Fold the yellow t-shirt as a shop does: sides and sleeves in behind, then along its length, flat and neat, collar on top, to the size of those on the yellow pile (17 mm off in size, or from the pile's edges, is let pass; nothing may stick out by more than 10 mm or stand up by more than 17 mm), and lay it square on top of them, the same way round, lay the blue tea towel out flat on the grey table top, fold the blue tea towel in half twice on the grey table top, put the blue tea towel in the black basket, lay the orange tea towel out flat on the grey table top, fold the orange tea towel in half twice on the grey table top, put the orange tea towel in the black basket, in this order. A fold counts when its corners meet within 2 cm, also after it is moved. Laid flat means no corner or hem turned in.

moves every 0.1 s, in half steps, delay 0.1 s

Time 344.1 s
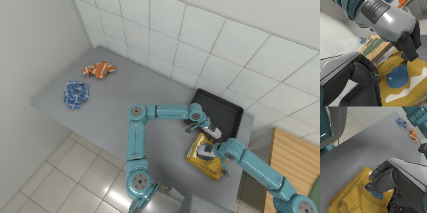C562 R571694280530594483418535546008t515535624i521559625m504558625e630649232 L584694304525596486417529547009t515465624i521441626m504442626e483666324

R495504503497500495500t501506498i500496499m500497499 L493504503497498495500t501490497i500507498m500503499
R495504505497500493500t502515494i499490496m500494498 L493504503497498493500t499500500i500499500m500501500
R493506505497500493500t500496502i500502501m500501501 L493506503497500493500t500494498i500503499m500503499
R493508505495502493500t500506498i500496499m500498500 L494508501497500493500t499503501i500497501m500499500
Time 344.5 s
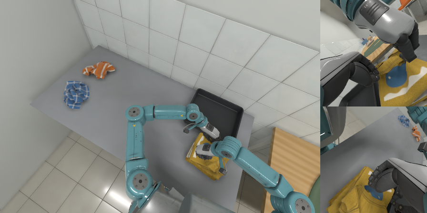C562 R570695281534592481420539545000t516544621i520554623m504554623e627649234 L582695305529594484417533546000t515461623i521446624m504445625e480667323

R495510505495502493500t499493503i501503502m500503502 L493510503497500493500t500498500i500501500m500500499
R495510505495500491500t500500501i500501500m500500501 L493510503497500493500t500503502i500497501m500498501
R495510503497500492500t500502500i500499500m500499500 L496510501495500493500
R496510501497500492500t500497501i500501500m500501500 L496510499495500493500
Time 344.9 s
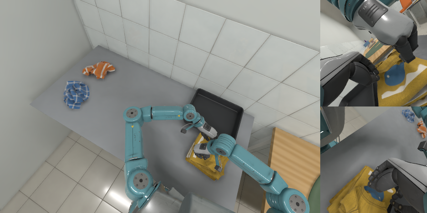C562 R569696282538590478422544544000t515540623i521556625m504556625e624648237 L581697305532593482419537545000t515460624i521446625m504445624e477670322

R498512502497500493500i500501501 L498514500497500495500t500501500
R498514502497500495500 L498514502499500496500
R500518500 L500516500
R500520500 L500520500
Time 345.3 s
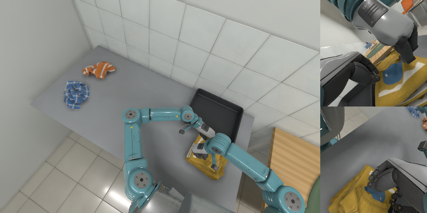C562 R569699282543587476424549543003t515538624i521557625m504556625e621648238 L581700305537591480421542544004t515462624i521444625m504444626e475672321

R502522498 L502522498
R502520498 L502520498
R502514498 L502514498
R504508499 L504510499
